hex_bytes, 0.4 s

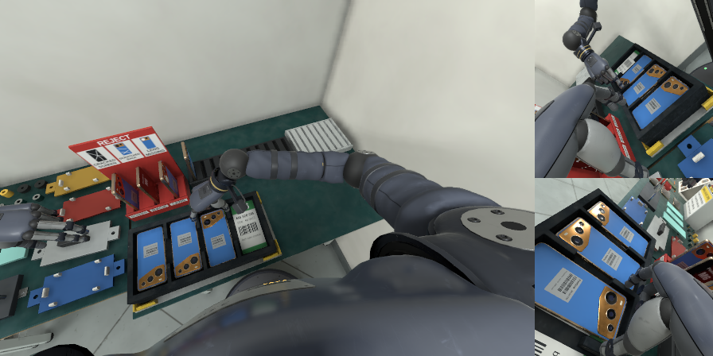R -175 583 226, -3 100 -1, -94 -3 -35, 58, tips 15 -3 124, 15 96 125, 6 44 65, -10 42 58, -22 41 52. L -475 463 116, 17 98 6, -97 17 -17, 90, tips 15 6 124, 24 -100 125, 6 -99 125, -10 -40 66, -22 -39 60. Base. Camera 674, 0 85 52, 100 0 0

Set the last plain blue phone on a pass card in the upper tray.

7F58047697F87ED8376498008008008008008008007FF8438017F982F8087DF828800800800800800800101800800800800800800800800800800800800800800800800800800
